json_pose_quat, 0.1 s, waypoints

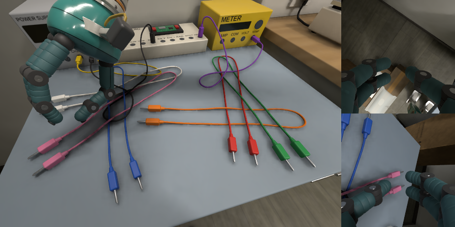R 339 94 80, -56 52 -65, -29 61 74, 19, tips 0 -18 145, 12 18 147, -12 18 147. L 449 424 239, 13 31 -94, 53 -82 -20, 18, tips 0 18 146, 12 -18 147, -12 -17 147. Base. Head -15 52. Camera 181 -19 236, 59 -15 -79, -25 -97 0
{"right": {"position": [0.339, 0.094, 0.080], "rotation": [0.214, 0.256, -0.872, -0.359], "gripper": 0.019, "thumb": [0.000, -0.018, 0.145], "index": [0.012, 0.018, 0.147], "middle": [-0.012, 0.018, 0.147]}, "left": {"position": [0.449, 0.424, 0.239], "rotation": [0.134, -0.948, -0.266, -0.108], "gripper": 0.018, "thumb": [0.000, 0.018, 0.146], "index": [0.012, -0.018, 0.147], "middle": [-0.012, -0.017, 0.147]}, "base": [0.000, 0.000, 0.000], "head": [-0.254, 0.913]}

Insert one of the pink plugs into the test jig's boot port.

{"right": {"position": [0.331, 0.105, 0.081], "rotation": [0.230, 0.173, -0.894, -0.344], "index": [0.012, 0.017, 0.147]}, "left": {"rotation": [0.135, -0.949, -0.261, -0.112], "middle": [-0.012, -0.018, 0.147]}, "head": [-0.251, 0.912]}
